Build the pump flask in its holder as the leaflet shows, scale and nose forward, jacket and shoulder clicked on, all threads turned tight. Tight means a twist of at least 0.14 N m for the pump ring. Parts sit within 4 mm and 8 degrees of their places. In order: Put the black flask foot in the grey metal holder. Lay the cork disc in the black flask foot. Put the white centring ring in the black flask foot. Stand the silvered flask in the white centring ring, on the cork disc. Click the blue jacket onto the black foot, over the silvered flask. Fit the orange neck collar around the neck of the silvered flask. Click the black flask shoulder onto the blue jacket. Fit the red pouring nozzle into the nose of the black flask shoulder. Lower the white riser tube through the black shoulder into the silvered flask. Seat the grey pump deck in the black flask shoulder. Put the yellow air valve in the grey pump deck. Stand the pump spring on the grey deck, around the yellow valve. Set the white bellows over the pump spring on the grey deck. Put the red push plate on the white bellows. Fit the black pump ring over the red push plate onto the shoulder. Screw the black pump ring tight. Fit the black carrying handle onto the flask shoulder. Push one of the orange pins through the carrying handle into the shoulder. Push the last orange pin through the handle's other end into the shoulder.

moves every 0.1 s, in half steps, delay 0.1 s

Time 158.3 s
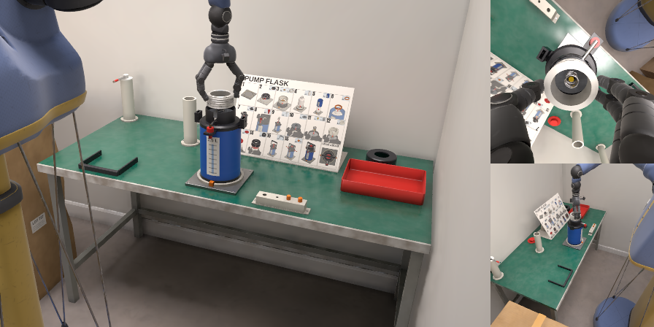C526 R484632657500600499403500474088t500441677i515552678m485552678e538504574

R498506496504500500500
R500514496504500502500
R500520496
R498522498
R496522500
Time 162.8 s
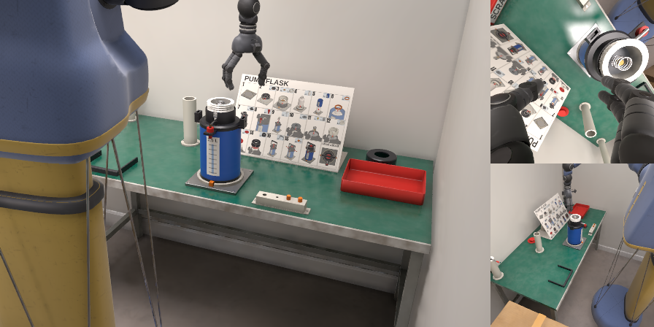C526 R508627678498600501408499461103t500436677i515562678m485562678e574502600

B512469516
B510476512
B507483508
B504490505
hold
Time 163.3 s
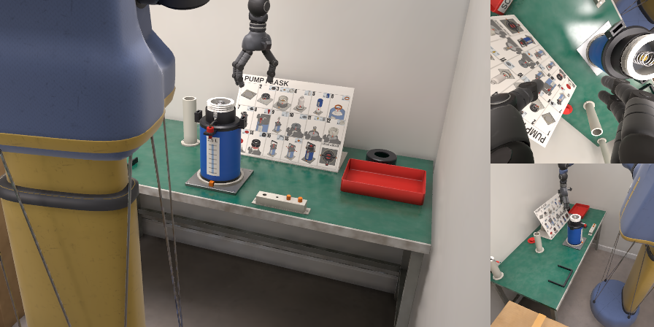C526 R516627687498600501410499456103t500436677i515562678m485562678e585502613

hold
hold
hold
hold
R495498510t500509500i500493500m500493500
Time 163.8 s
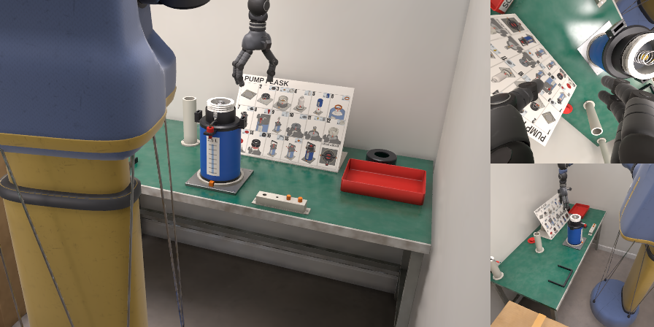C526 R516627687499600501410499456103t500436677i515562678m485562678e586502614

R487498525t500513500i500488500m500488500
R473500551i500488500m500488500
R464500572t500506500i500488500m500488500
R459502588t500503500i500495500m500495500e448496573
R459504596500502498500t500503500i500495500m500495500
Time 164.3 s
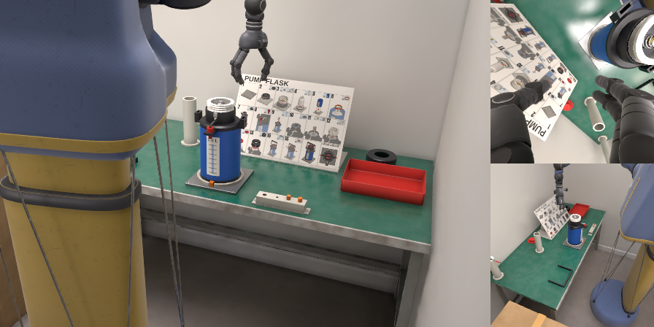C526 R511627698498600500410499456078t500449677i515549678m485549678e580503623

R457502598t500504500i500496500m500496500
R457502598t500505500
R459502598t500501500i500499500m500499500
R459502598t500504500i500497500m500497500e426508572
R457500598t500502500i500499500m500499500
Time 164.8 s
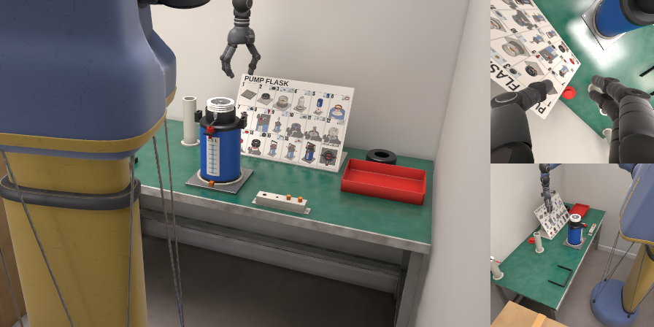C526 R500629725499600499410499457067t500454677i515543678m485543678e562503644

R455502598502502498500t500503500i500497500m500498500
R455506598t500501500i500501500m500501500
R459512596
R466536582e417538558
R473564565e421550552
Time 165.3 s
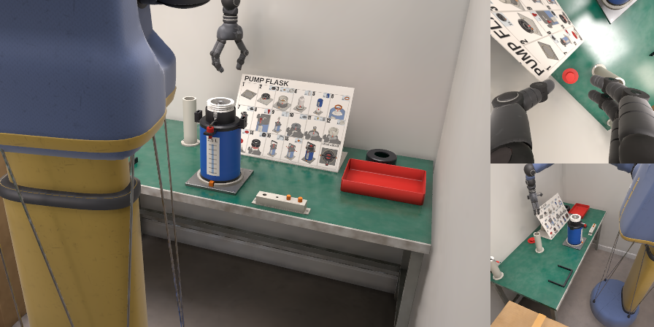C526 R489631752499600499409499458064t500456677i515542678m485542678e539507662

R482586543
R489600523
R493606514
R493606512
R493606510
